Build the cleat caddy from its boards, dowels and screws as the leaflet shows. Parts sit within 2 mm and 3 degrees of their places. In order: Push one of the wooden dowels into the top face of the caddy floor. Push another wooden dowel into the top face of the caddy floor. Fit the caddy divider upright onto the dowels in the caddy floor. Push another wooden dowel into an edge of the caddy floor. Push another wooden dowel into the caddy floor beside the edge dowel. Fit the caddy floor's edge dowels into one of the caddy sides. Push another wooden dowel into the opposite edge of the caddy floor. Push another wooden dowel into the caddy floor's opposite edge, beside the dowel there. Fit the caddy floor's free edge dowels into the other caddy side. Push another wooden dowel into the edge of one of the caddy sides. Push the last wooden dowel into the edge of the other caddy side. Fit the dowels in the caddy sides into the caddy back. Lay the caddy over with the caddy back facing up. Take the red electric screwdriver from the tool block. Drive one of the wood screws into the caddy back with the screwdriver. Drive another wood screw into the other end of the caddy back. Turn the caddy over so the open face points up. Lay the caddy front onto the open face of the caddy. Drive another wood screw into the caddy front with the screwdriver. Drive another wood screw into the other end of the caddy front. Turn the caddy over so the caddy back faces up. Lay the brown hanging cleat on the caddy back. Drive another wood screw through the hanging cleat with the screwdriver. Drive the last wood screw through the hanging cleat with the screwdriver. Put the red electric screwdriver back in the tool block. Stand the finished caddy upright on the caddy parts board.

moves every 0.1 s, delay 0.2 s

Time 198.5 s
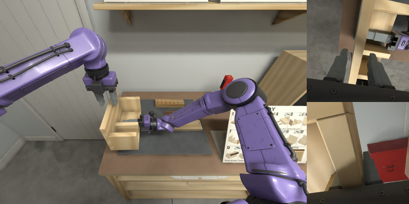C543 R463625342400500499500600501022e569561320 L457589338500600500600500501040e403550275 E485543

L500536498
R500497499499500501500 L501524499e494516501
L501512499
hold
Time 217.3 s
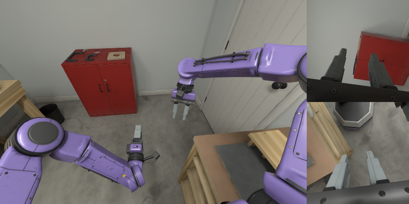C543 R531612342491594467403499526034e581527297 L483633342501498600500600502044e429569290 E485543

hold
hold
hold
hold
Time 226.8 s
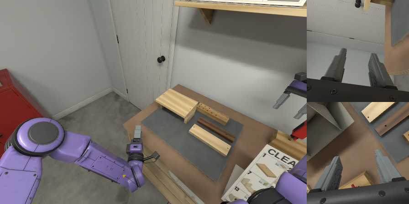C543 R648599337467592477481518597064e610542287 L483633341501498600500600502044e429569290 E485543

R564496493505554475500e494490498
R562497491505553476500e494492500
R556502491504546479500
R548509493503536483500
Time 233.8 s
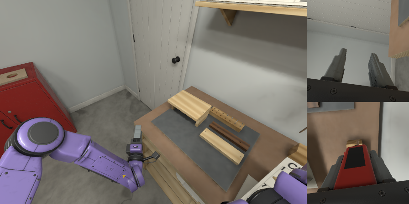C543 R680597332501600501569499573046e607540289 L482633341501498600500600502044e426569288 E485543

B500500576
B500500573
B500500566
R500498499 B500500558
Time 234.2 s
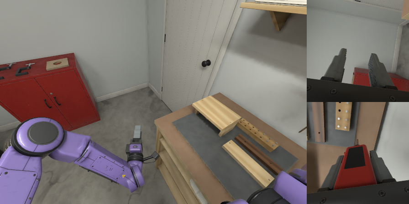C543 R680597333501600501569499573046e607540289 L482633341501498600500600502044e426569288 E485543

B501500546
R501499498 L501499499 B501500533
R501499498 B500500517
R501499497
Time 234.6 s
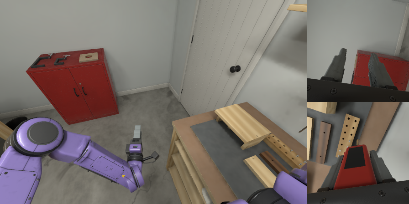C543 R680597333501600501569499573046e609540288 L482633341501498600500600502044e428569289 E485543

R502498496 L502499499
hold
hold
hold
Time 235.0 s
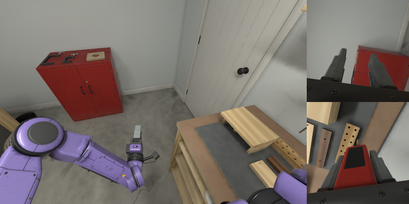C543 R680597332501600501569499573046e609540286 L482633341501498600500600502044e428569290 E485543

hold
hold
hold
R486496500498498503500
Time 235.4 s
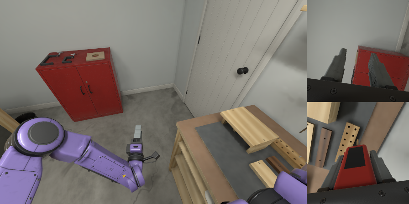C543 R680597332501600501569499573046e609540286 L483633341501498600500600502044e429569290 E485543

R470494501496495507500
R449492502491488514500
R434492503487481521500
R423494503484475527500
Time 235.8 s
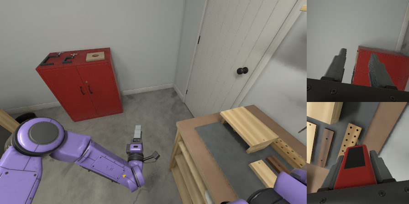C543 R675597332497600499567503575046e607538286 L482633341501498600500600502044e428569290 E485543

R418496503483472529500
R416497503484470530500
R414498504485469528500
R414498504488469526500
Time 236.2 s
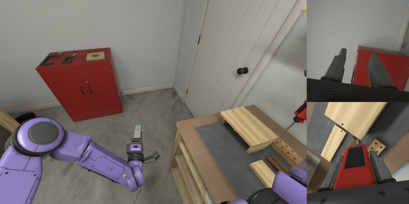C543 R649595334470592476536534587046e604538290 L482633341501498600500600502044e428569290 E485543

R414499505490470524500
R414500506493471523500
R415501506496471521500
R416503507500471520500e479488506
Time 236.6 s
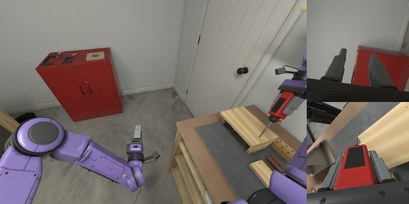C543 R622595336459579453495549587046e598535294 L483633341501498600500600502044e429569290 E485543

R417504508503471518500e480489504
R417505509506471516500e481489504
R417506510509471515500e479489503
R417508511513472513500e479488502
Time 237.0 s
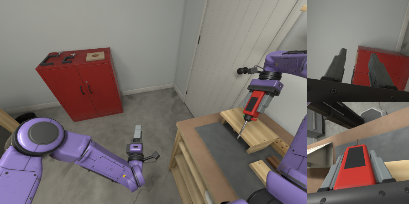C543 R599596339461572442463545581046e591531296 L482633341501498600500600502044e429569290 E485543

R418509512517472512500e478488500
R419511514521472510500e478487498
R421512515525473508500e479486496
R427513515526476506500
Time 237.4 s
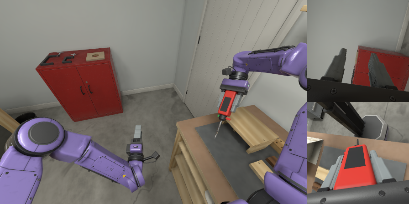C543 R574600342469575441434528570046e584528296 L483633341501498600500600502044e429569290 E485543

R436513515526480505500
R448512513520486504500
R460511510514491503500
R475507506
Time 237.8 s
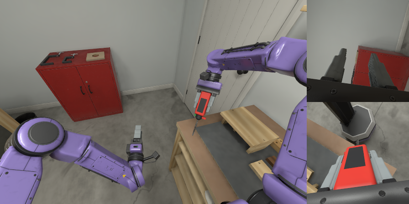C543 R550605348478588458415505553046e578524295 L483633341501498600500600502044e429569290 E485543

R487504503
hold
R499499500501500500500
hold
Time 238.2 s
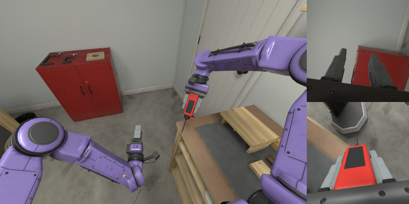C543 R543607350479590463413500550046e576523296 L483633341501498600500600502044e429569290 E485543

hold
hold
R514500496
R529502491499499499500
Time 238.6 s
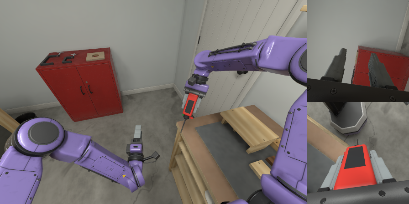C543 R543607350479591463413500550046e575523296 L483633341501498600500600502044e429569290 E485543

R550505483495497500500
R564507476489496503500
R571509471480496509500
R573511468473499515500
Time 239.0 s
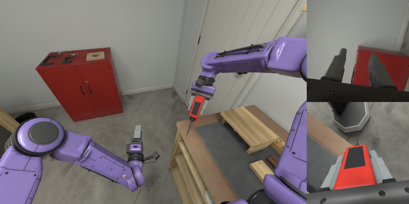C543 R556608346479589460412502548046e582524293 L483633341501498600500600502044e429569290 E485543

R574511467470505519500e544540511
R575509468471512520500e544542507
R575507470476520517500e543539499
R576505472480526513500e540535493
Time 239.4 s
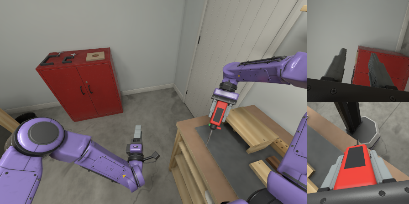C543 R578611335463568437414500551046e595534295 L483633341501498600500600502044e429569289 E485543

R576505475486531508500
R577504478490533503500
R578505480494534497500
R579504481497534493500e522513481
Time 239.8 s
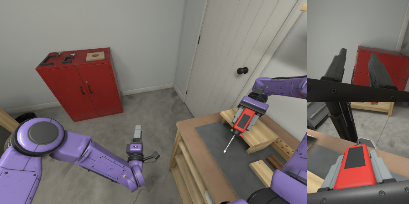C543 R602613328436551443434501575046e607544292 L482633341501498600500600502044e429569290 E485543

R580503481501533488500e515506484
R582501481503532483500e509502489
R583498480505529478500e504498493
R585495480506527473500
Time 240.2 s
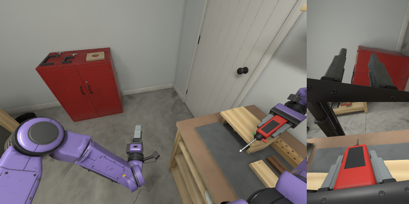C543 R627614322425558469466507594046e613547286 L482633341501498600500600502044e428569290 E485543

R585490480507523469500e497492498
R585485481508520465500e493489501
R581480483507515461500e487484506
R576475486506510459500e481482510
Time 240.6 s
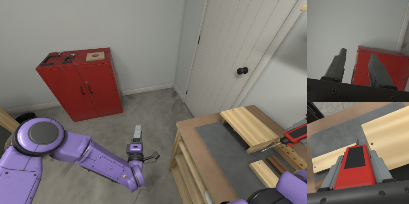C543 R654613315440580493496506600046e614546285 L482633341501498600500600502044e429569290 E485543

R566471492504503457500e472477516
R555471497502497458500e466478521
R538489501501495466500e470484521
R523510502500495477500e479494518
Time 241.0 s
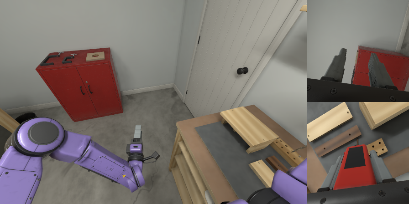C543 R676606312479598502504499600046e607540289 L482633341501498600500600502044e428569290 E485543

R511526502499496487500e490502514
R506530501499498494500e497507510
R502523501
R500512500
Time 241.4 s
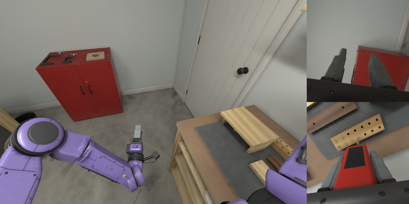C543 R682611312499600500500500600046e602539293 L483633341501498600500600502044e429569290 E485543

hold
hold
hold
hold
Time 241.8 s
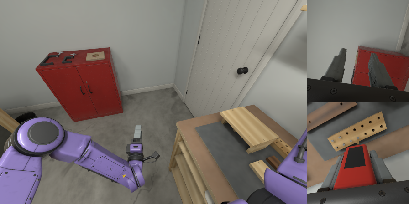C543 R682614313500600500500500600046e602540294 L483633341501498600500600502044e429569290 E485543

R500503500
R500506501
R500508500
R499508500
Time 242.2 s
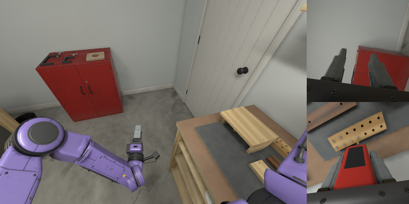C543 R682615313500600500500500600046e602541294 L482633341501498600500600502044e429569290 E485543

R499507500500500499500
R499506500
R499505500
R499504499
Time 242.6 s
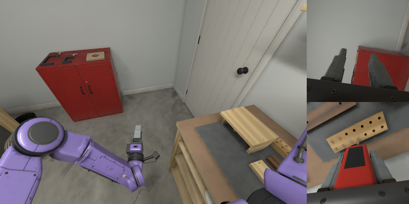C543 R682618313500600500500500600046e603541295 L482633341501498600500600502044e429569290 E485543

hold
R500503500
hold
hold
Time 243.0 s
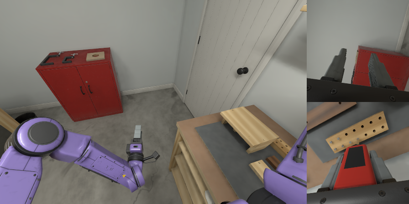C543 R682619313501600500500500600046e603542295 L483633341501498600500600502044e429569290 E485543

hold
hold
R500488500
R498473498500500501500
